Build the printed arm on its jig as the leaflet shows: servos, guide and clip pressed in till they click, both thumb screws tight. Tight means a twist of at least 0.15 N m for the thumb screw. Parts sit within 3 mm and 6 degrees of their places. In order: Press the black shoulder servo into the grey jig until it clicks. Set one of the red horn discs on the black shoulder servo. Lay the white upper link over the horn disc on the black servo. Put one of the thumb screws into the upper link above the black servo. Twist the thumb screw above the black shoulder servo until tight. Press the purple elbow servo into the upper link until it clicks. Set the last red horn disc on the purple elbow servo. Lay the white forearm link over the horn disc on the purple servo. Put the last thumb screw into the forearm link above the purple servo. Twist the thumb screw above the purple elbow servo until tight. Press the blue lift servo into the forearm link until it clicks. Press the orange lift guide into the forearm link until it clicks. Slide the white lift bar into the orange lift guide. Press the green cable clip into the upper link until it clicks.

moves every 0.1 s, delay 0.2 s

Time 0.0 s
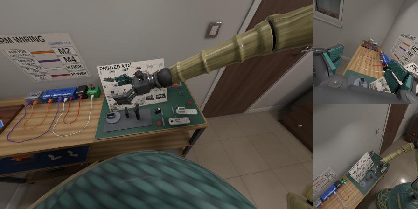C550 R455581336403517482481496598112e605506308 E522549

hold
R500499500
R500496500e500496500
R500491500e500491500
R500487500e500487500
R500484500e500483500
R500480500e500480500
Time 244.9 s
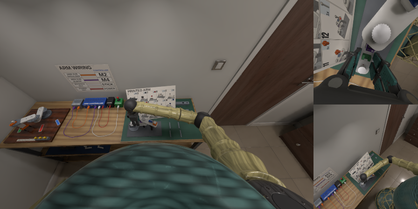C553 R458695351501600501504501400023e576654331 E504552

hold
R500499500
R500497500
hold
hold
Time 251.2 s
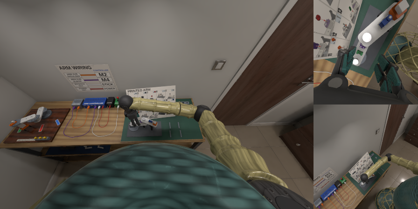C553 R463675344514599505524501403075e574635344 E504552

R515471484503485489500e492429527
R515472485504485489500e489426523
R515473485504485489500e485426518
R515476485505485490500e483426513
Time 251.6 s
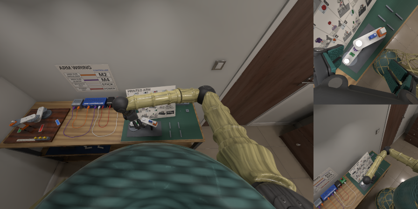C553 R470662337528595516546502411112e571604356 E504552

R515481486505486491500e483433508
R513486487505488492500e482446504
R508493492503493495500e487468501
hold
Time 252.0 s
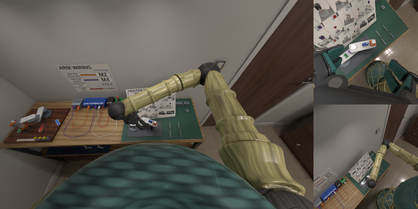C553 R477653331536588531565501424112e564575360 E504552

hold
hold
R505502496502495497500e492484500
R510506492505489495500e482465499
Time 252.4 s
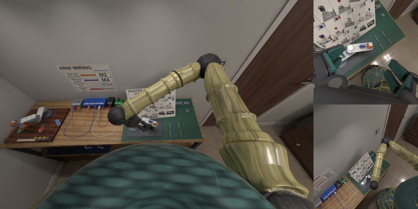C553 R478653329537586534568500427112e562573359 E504552

R512512489507486494500e473456498
R514517489507486494500e469468496
R516520489507486494500e472486497
R516522489508485495500e474501498
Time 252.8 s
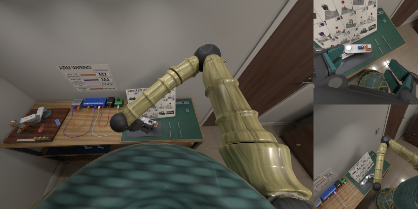C553 R482656326536580547579500439112e551558359 E504552

R516524488509485495500
R515525488508486495500e478521500
R512524490507488497500e482523500
R510522492506490498500e481518499
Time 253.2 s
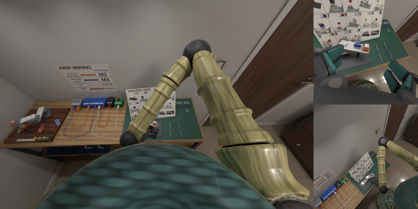C553 R489667321530570565591500458112e540562358 E504552

R506513495504494499500
R501504498501498499500
hold
hold
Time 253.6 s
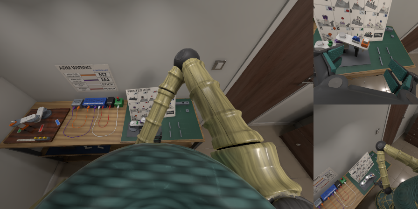C553 R493674318523564573595500470112e535567358 E504552

hold
hold
hold
hold
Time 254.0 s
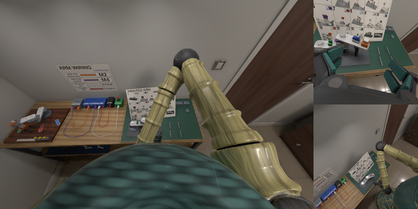C553 R493674319523565573595500470112e535567358 E504552

hold
hold
hold
hold
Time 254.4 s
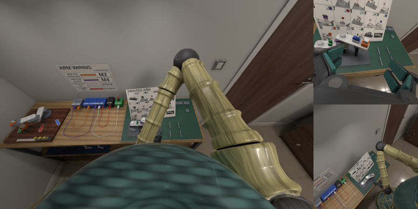C553 R493674319523565573595500469112e535567358 E504552

hold
hold
hold
hold
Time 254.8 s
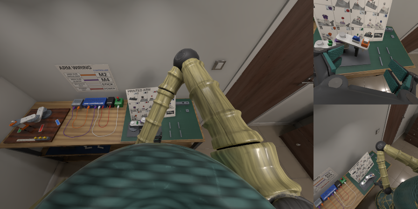C553 R493674319523565573595500469112e535567358 E504552

done
